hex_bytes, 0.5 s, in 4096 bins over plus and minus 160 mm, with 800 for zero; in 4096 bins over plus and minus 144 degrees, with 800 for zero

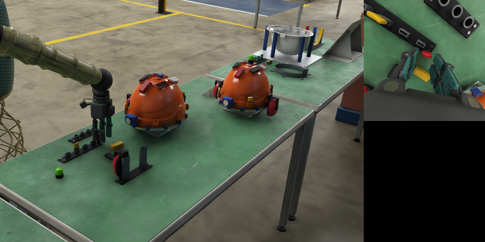R -271 824 1558, 0 100 -1, 34 1 94, 39. Base. Camera 875, 2 43 90, 100 -5 0

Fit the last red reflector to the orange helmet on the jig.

7FC7FD805800800800FFF800800800
